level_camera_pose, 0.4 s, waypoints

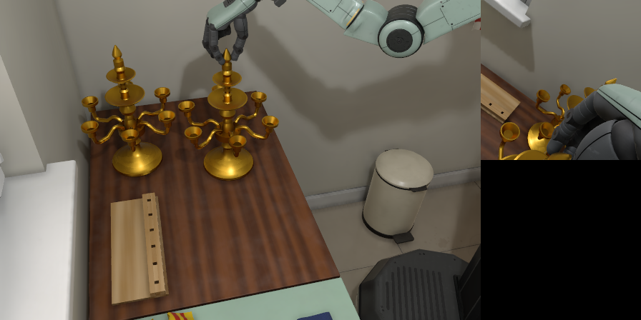R -32 622 1080, 0 100 0, -98 0 -20, 16, tips 19 38 149, 31 73 150, 8 74 150, -13 50 69. Base. Camera 1009, 0 68 74, 100 0 0
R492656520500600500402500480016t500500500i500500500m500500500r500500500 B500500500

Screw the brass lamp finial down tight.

R492655520500600500408499540002t502512497i499495498m500494498r500500499
